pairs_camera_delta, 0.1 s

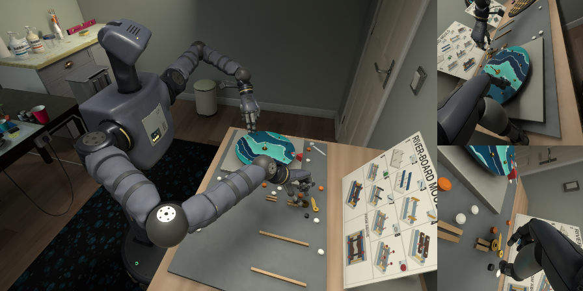R 283 173 831, 50 83 23, 62 -53 58, 20, tips 15 22 124, 15 69 125, 7 44 74, -10 40 65, -21 39 59. L 132 -96 1144, 7 82 57, -21 -55 81, 96, tips 15 12 123, 24 -105 125, 6 -106 125, -10 -40 66, -21 -39 60. Base. Camera 742, -5 -77 -64

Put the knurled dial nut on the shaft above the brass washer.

R: position x=+8 y=+5 z=+13 rotation rx=-4.0 ry=+2.1 rz=-4.1 grip=-3 thumb thumb_x=+0 thumb_y=+2 thumb_z=+0 index index_x=+0 index_y=+0 index_z=+0 middle middle_x=-1 middle_y=+0 middle_z=+1 ring ring_x=+0 ring_y=+0 ring_z=+0 little little_x=+0 little_y=+0 little_z=+0 | L: position x=+0 y=+0 z=+0 thumb thumb_x=+0 thumb_y=-1 thumb_z=+1 index index_x=+0 index_y=+0 index_z=+0 middle middle_x=+0 middle_y=+0 middle_z=+0 ring ring_x=+0 ring_y=+0 ring_z=+0 little little_x=+0 little_y=+0 little_z=+0 | base forward=+0 left=+0 turn_left=+0.0
